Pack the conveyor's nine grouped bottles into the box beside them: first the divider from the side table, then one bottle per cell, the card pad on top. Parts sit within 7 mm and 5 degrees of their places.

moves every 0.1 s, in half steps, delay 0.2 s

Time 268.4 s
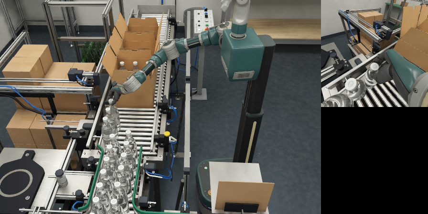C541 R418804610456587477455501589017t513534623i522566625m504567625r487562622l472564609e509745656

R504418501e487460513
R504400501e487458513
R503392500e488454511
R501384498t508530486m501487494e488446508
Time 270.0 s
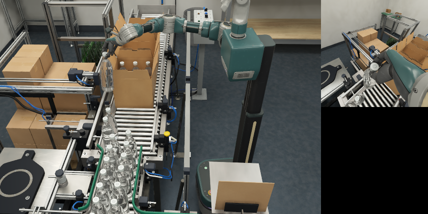C541 R420727620453586479458499591017t516534623i522565625m504566624r487562622l472564609e507709668

R523460601502508507500e533492571
R523472607502508507500e539498576
R524480610502506507500e545504578
R527488612504506508500e546508574
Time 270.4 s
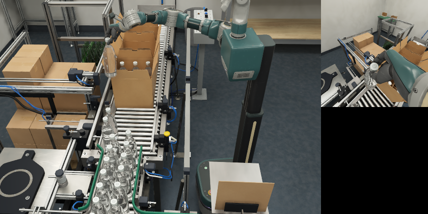C541 R423717640449584482461497592017t516534623i522565625m504566624r487562622l472564609e512706682

R527494612505508507500t505530487e551510570
R525500608503508505500e549514563
R523508601502506507500e551516560
R522520590502506507500e551520555
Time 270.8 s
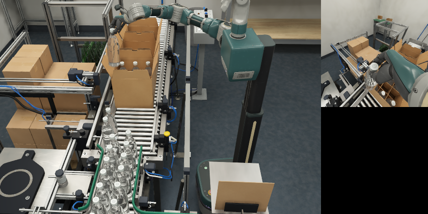C541 R427716663445582486466493594017t516534623i522565625m504566624r487562622l472564609e522708697

R521536579e547524547
R516546562502504504500e541528539
R515562548502504504500e536530532
R511576530e528526523
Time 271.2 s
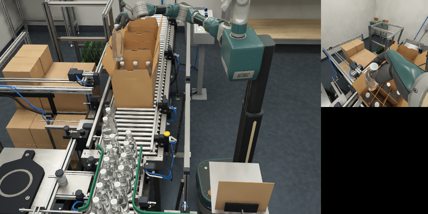C541 R431720683441580489470491595017t517534623i522565625m504566624r487562622l472564609e532711708

R510586519
R508586509
R507584504
R507576498
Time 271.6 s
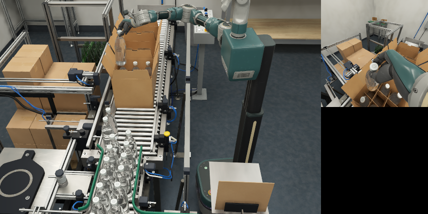C541 R432734690440579491472490595017t517534623i522565625m504566624r487562622l472564609e538717714

R507566498t503530486
R505548497
R507534498e498506499
R505518497
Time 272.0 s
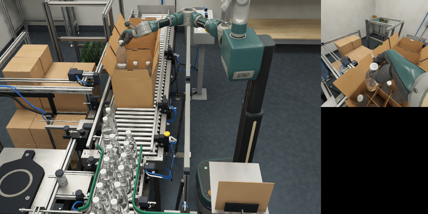C541 R432752692440579491472490596017t517534623i522565625m504566624r487562622l472564609e540723714

R507508498
R504500498
R504494498
hold
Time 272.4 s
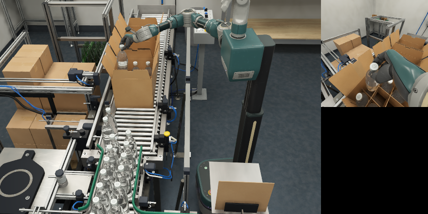C541 R432760691440579491472490596017t516534623i522565625m504566624r487562622l472564609e540724714

hold
hold
R504494495
R502496494
